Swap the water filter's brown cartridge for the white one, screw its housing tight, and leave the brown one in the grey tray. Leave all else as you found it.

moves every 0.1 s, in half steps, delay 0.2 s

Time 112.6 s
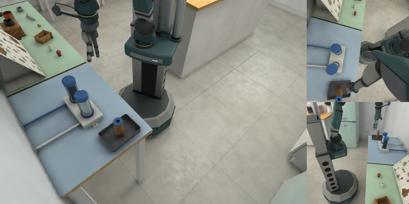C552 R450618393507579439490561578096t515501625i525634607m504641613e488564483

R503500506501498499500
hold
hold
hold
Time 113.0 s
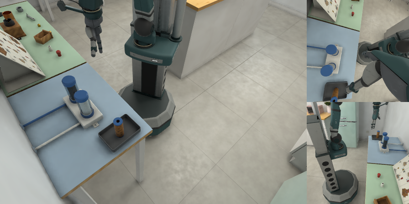C552 R451617397508580440489561579096t515501625i525634607m504641613e490563488

hold
hold
hold
hold
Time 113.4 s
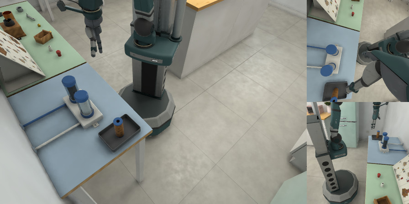C552 R451617397508580440489560579096t515501625i525634607m504641613e490563488

hold
hold
hold
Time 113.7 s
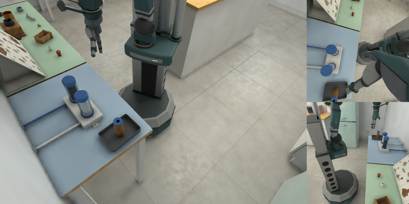C552 R451617397508580440489560579096t515501625i525634607m504641613e490563488

hold
hold
hold
hold
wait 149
done
